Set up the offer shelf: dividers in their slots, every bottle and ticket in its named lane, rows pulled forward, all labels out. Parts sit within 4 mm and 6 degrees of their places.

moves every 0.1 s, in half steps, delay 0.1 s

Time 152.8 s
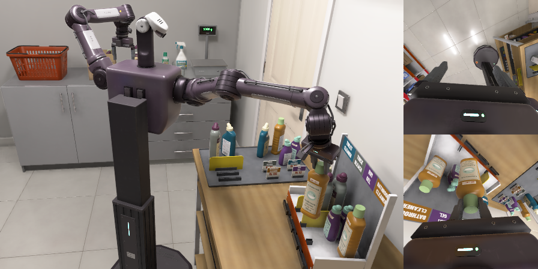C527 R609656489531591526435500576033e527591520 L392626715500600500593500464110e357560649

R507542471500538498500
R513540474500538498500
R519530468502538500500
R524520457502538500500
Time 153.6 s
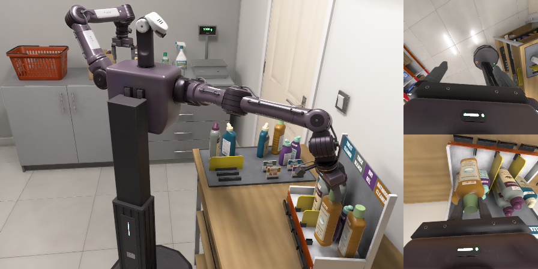C527 R618670470540591505487500599033e533605518 L392626715500600500593500464110e357560649

R509506469500522498500
R504500483500514498500
R497498494
R494496499
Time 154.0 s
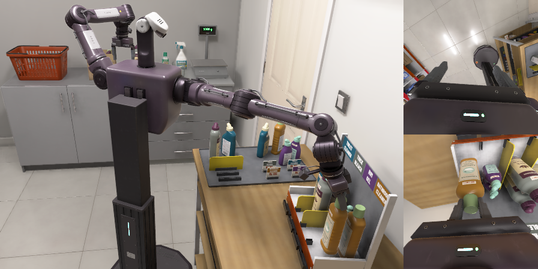C527 R620672464541591499502500600033e541610523 L392626715500600500593500464110e357560649

hold
R496496500
hold
hold
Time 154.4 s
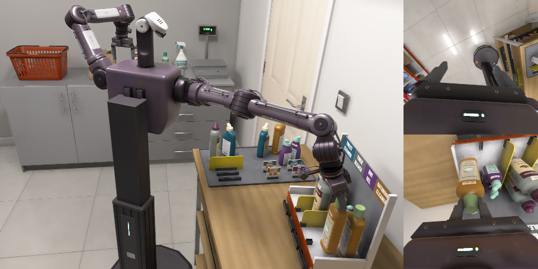C527 R620672464541591499502500600033e542610523 L392626715500600500593500464110e357560649

hold
hold
R496494502
R496494504
hold
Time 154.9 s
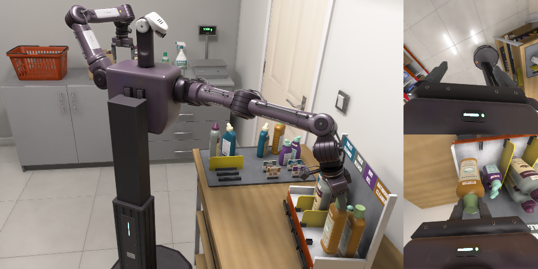C527 R620672464541591499502500600033e542610523 L392626715500600500593500464110e357560649

R494496501500500500500
hold
hold
R502504502
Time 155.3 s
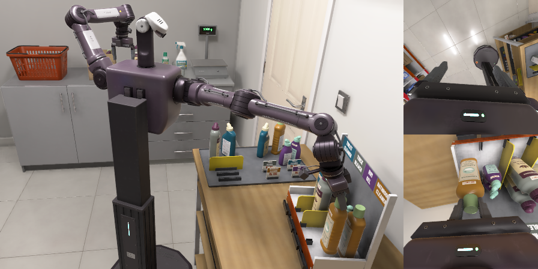C527 R620672464541591499502500600033e541610523 L392626715500600500593500464110e357560649

R510512501500502500500
R514518503
R512522501498502502500
R506522501
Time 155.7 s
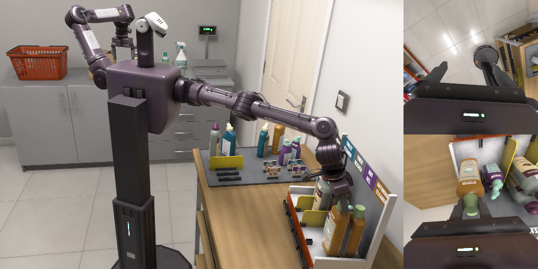C527 R623676465540592499503500600033e545612525 L392626715500600500593500464110e357560649

R502518502
R496512498
R494508499
R494502499
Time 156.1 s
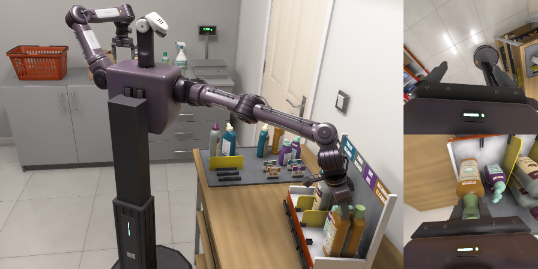C527 R625681465540592498504500600033e546615526 L392626715500600500593500464110e357560649

hold
R496498502500500500500
hold
hold
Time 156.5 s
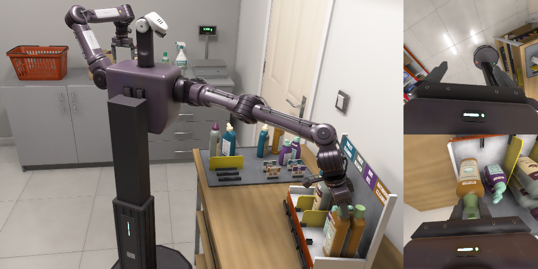C527 R624681464540592498504500600033e546615526 L392626715500600500593500464110e357560649

R496500500500500500510
hold
hold
hold
R498500500
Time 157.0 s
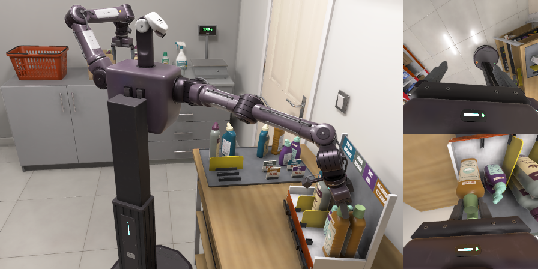C527 R624681464540592498504500600040e546615526 L392626715500600500593500464110e357560649

hold
R496496500
R496484500
R496470500
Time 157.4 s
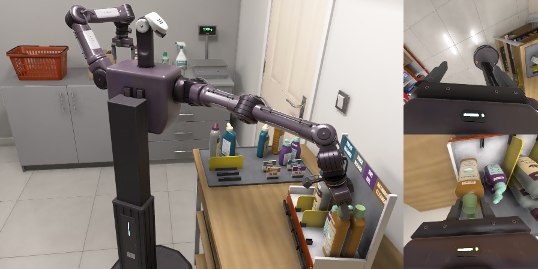C527 R624681465540592498504500600043e546615526 L392626715500600500593500464110e357560649

R496456500
R496448502
R493452509500496502500
R488464517501492506500
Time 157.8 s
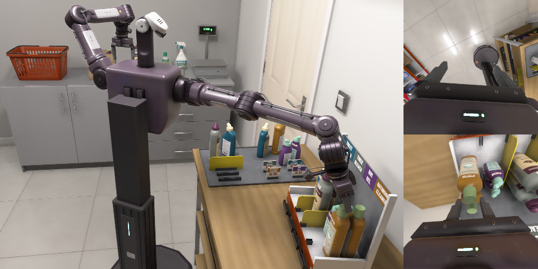C527 R624672465540592498504501600043e547612527 L392626715500600500593500464110e357560649

R481482532501484512500
R475498547499476514500
R472506557499470512500e472468485
R470506563499466510500e457464474
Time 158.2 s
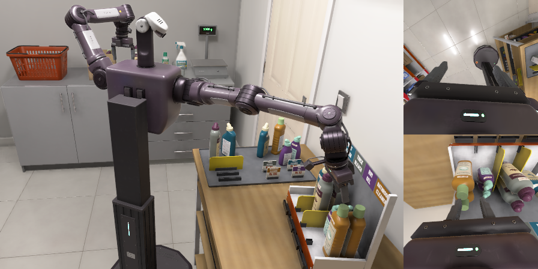C527 R621668472533595502492501600043e546606528 L392626715500600500593500464110e357560649

R470504563499464510500e453468475
R470504561499464508500e466474483
R474506561497464508500
R478508561497464508500
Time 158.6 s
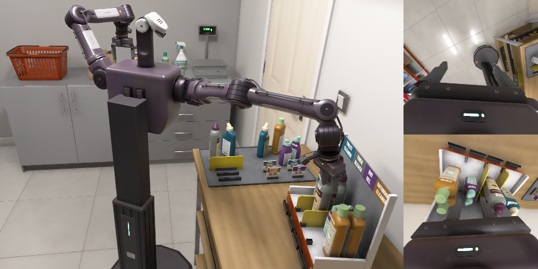C527 R616670485524597508466501594043e536599522 L392626715500600500593500464110e357560649

R478510559497464506500
R478508557497464506500
R478506557499464506500
R478508557497464506500
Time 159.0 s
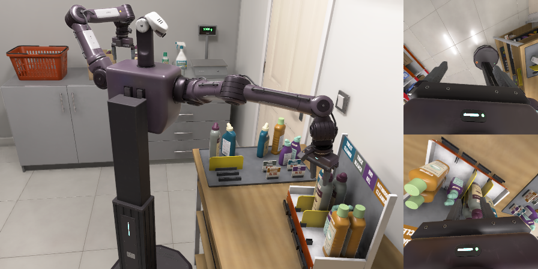C527 R611672498516598510441501581043e531595520 L392626715500600500593500464110e357560649

R480508556496464504500
R482508558496462504500
R484510558494462505500
R486510556494464505500
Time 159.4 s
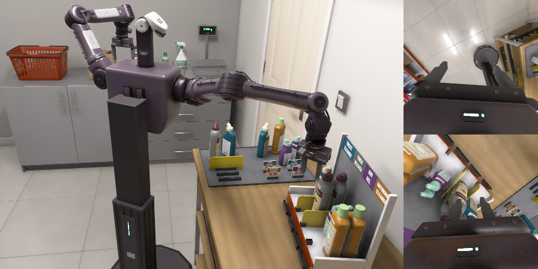C527 R608674511509599511421500561043e529593521 L392626715500600500593500464110e357560649

R488510556496464502500
R490510555496464502500
R489510553494464503500
R492512555494464501500
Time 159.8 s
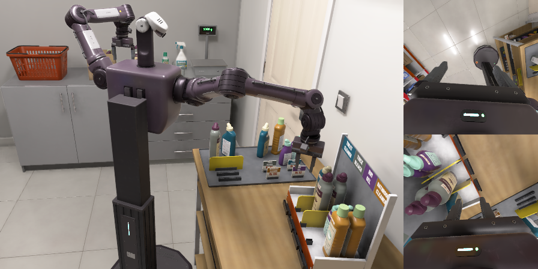C527 R605676524503600509407500537043e530590522 L392626715500600500593500464110e357560649

R492512555494464501500
R492512555494464501500
R492512555494464501500
R494510555494464501500
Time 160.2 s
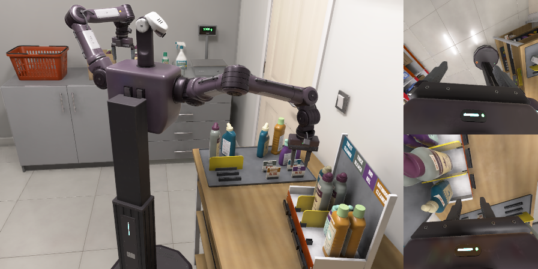C527 R604679537501600504400500509043e532589524 L392626715500600500593500464110e357560649

R494510555494464501500
R494512555496464498500
R494512555496464498500
R494512555494464499500
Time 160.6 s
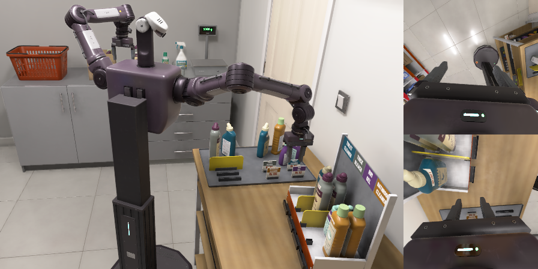C527 R603682549500600500402500481043e536588527 L392626715500600500593500464110e357560648

R494512555494464499500
R494512555496464496500
R494512555496464496500
R494510555496464496500
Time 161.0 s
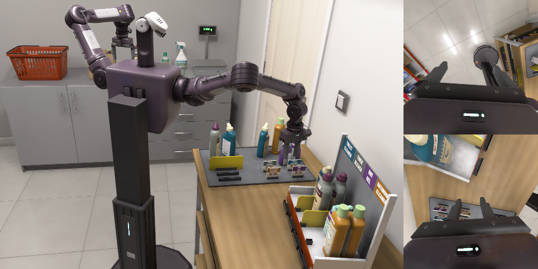C527 R603685562502600495411500455043e540587531 L392626715500600500593500464110e357560648

R493510553496464496500
R493512553496464496500
R494512555496464496500e526516515
R494512555498464496500
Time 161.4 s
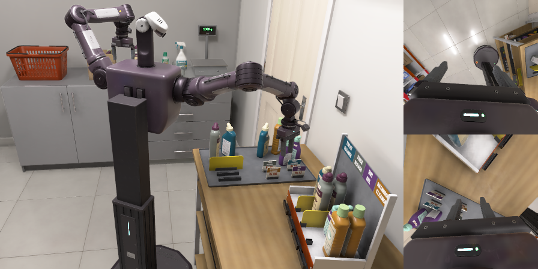C527 R602688574506600493427500432043e545588535 L392626715500600500593500464110e357560648

R494512555497464494500
R494512555497464494500
R494510555497464494500
R494510555497464494500
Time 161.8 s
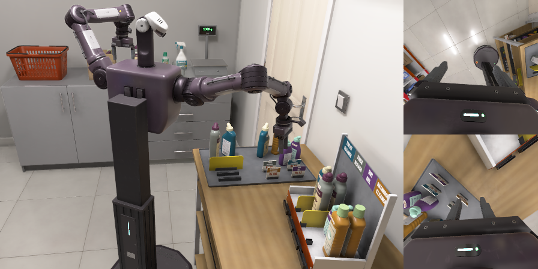C527 R601691586512599493448500414043e550592539 L392626715500600500593500464110e357560648

R494510555497462494500
R494510555499464494500
R493510551499468494500
R493508545500470496500
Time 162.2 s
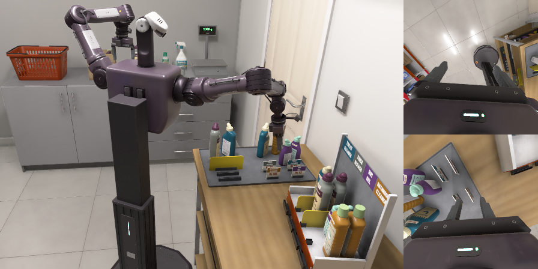C527 R600694599518598495474500403043e555595543 L392626715500600500593500464110e357560648

R495504531500478496500
R498502518500488498500
R497500508
R496498500502498500500
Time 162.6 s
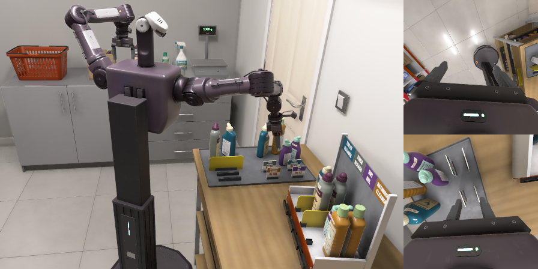C527 R600696607521598498491500400043e558598546 L392626715500600500593500464110e356560648

hold
hold
hold
hold
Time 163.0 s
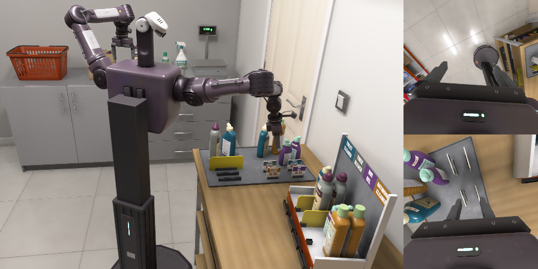C527 R600696607521598499492500400043e558598546 L392626715500600500593500464110e356560648

R500498498
hold
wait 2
R498504496 L496504498
R498516498e502524502 L496516498e504516504
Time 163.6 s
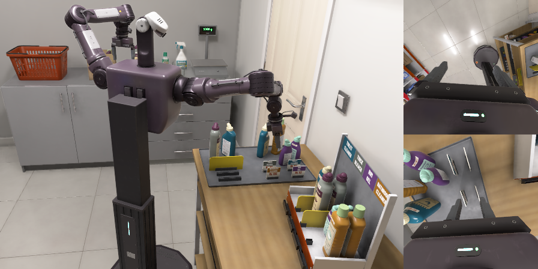C527 R600696607521598499492500400043e558598546 L392626715500600500593500464110e357560648

R496532498e502542502 L496534498e504534504
R496544498e502548504 L498546498e500544504
R498548498e505546506 L498550498e497544506
R498544498e504544504 L496544498e498542504
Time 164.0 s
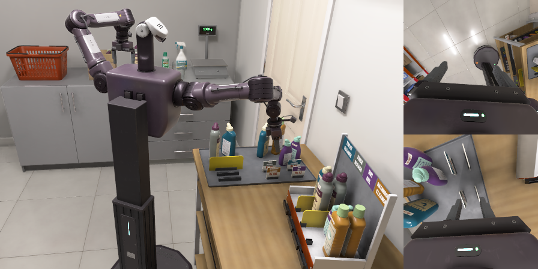C527 R600703607521598499492500400043e558605546 L392633715500600500593500464110e356566649

R498536498500500498500e502542502 L496538496e502540502
R496524498e500540500 L496528496e510534499
R496510498e500526500 Le512520499
L498500498
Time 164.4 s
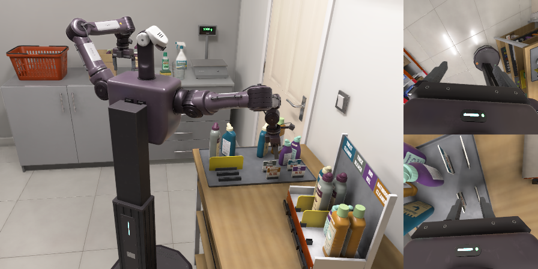C527 R600712607521598498492500400043e558614546 L392641715500600500593500464110e356575648

hold
hold
hold
R498500504500498500475
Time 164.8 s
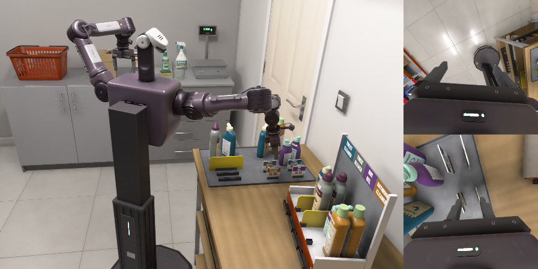C527 R600712607521598498492500400043e558614546 L392641715500600500593500464110e357575648

R499504510500492498500
R500508520500486496500
R499512530500480496500
R500514534500478496500
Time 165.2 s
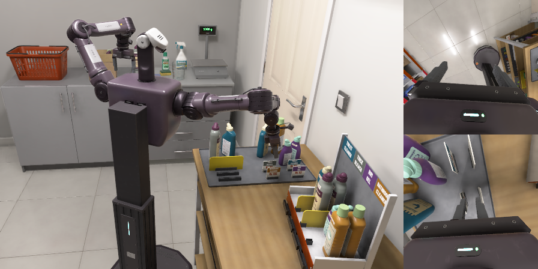C527 R600713610523597500500500400018e559616547 L392641715500600500593500464110e357575648

R500514534502478496500
R501508526502484496500
R499504514500490496500
hold
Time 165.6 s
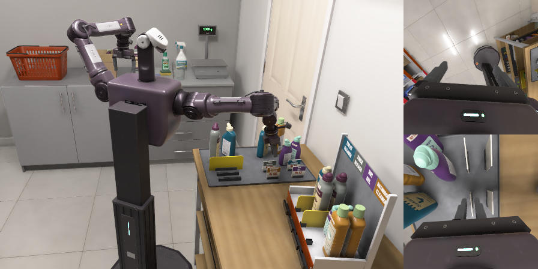C527 R601716617525597503514500401018e562620550 L392641715500600500593500464110e357575648

R496500500
R496498498502500500500
R498498498
hold
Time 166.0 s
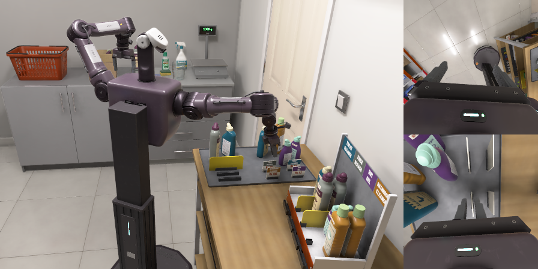C527 R601716617526597504515500401018e562620550 L392641715500600500593500464110e357575648

R498500498
R498508498
R498520498
R498534498
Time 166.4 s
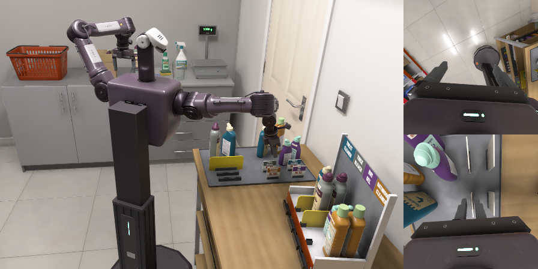C527 R601717617526597504515500401018e562621550 L392641715500600500593500464110e357575648

R496544498500500500500
R496544498
R498538498
R498526498
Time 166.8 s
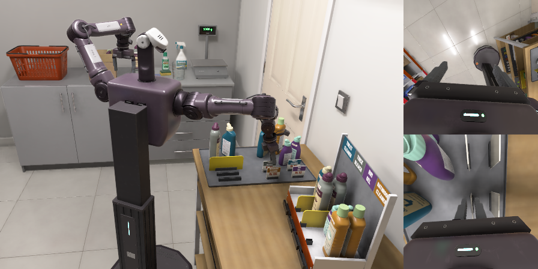C527 R601726617525597504515500401018e564624552 L392641715500600500593500464110e357575648

R496518496
R498510498
hold
hold
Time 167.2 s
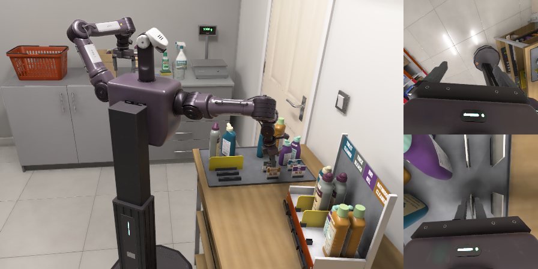C527 R601731617525597504515500401018e565626553 L392641715500600500593500464110e357575648

hold
R498496498500500500482
hold
hold
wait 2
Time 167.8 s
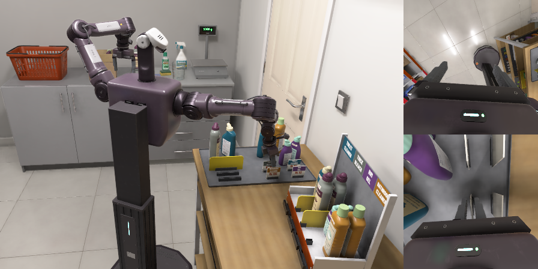C527 R601731617525597504515500401010e565626553 L392641715500600500593500464110e357575648

hold
R496492498
R496480498
R496466498
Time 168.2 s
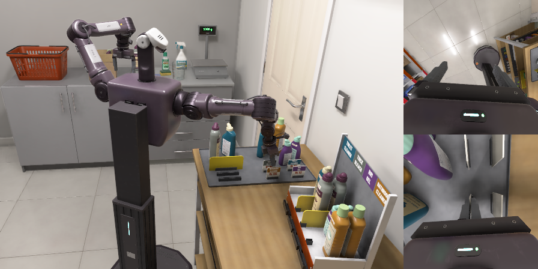C527 R601730617525597504515500401003e565626553 L392641715500600500593500464110e357575648

R496454496500502500500
R485458492500506500500
R472472485500512500500
R453486473500520500500
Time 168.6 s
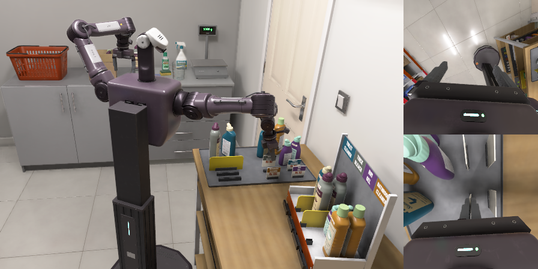C527 R599722616525597503511500401003e563622551 L392641715500600500593500464110e357575648

R436488462500528500500
R429486453500532500500
R430486445500534500500
R447490433500536500500
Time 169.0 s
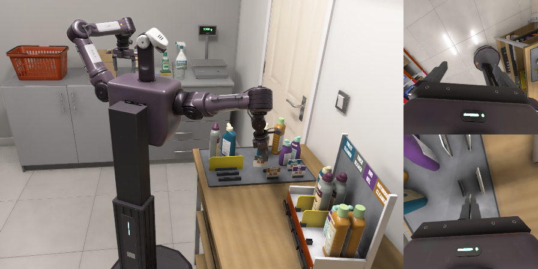C527 R586719608526597498490500401003e559615547 L392641715500600500593500464110e357575648

R472492424500536500500
R493494416500536500500 L498500498
R507498411500536500500
R513498408500536502500e463474474
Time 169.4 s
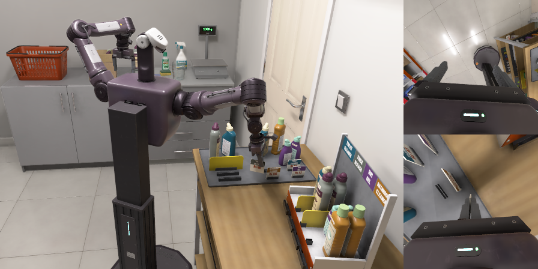C527 R581718591525596490463500407003e551605542 L392642715500600500593500464110e357575648

R515496408500538500500
R515498408500538500500
R515498410500536500500
R517498410500536500500
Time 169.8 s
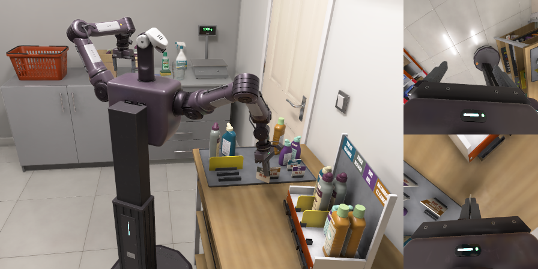C527 R584718571520597484438500422003e543599536 L392642715500600500593500464110e357575648

R517498410500536500500
R517498412500536500500
R515498410498536500500
R515498410498536500500
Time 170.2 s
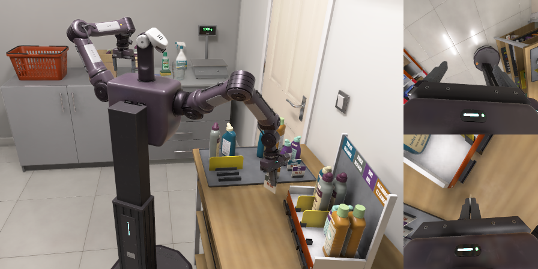C527 R588718551515597479419500442003e538597534 L392642715500600500593500464110e357575648

R517498410500536500500e493508489
R517500412500536498500e495512488
R517500412500538498500e503514492
R519502412500538500500e510516495
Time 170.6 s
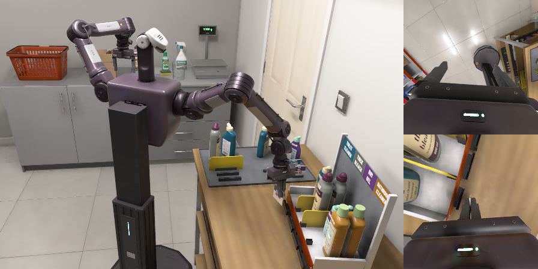C527 R592718534509597476407500463003e536598532 L392642715500600500593500464110e357576648

R521504411500536500500e516522496
R522506419498532500500
R519506430498528500500
R513504446500522500500
